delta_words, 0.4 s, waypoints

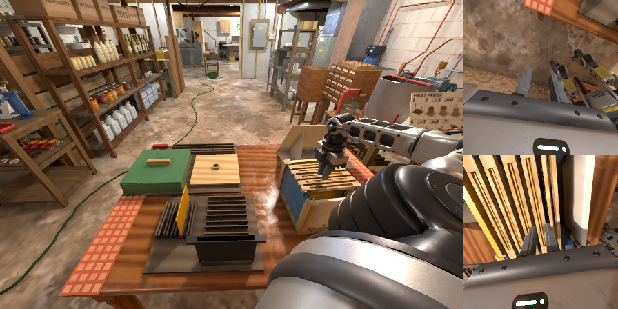R 348 437 483, 6 100 1, 16 0 -99, 18. L -398 316 33, 0 100 0, 99 0 11, 34. Base. Head -46 36. Camera 645, 0 58 81, 100 0 0

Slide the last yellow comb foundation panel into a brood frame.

R left 144 down 6 near 21 tipnear 1 ccw 22 tipleft 1 L right 0 B500500500
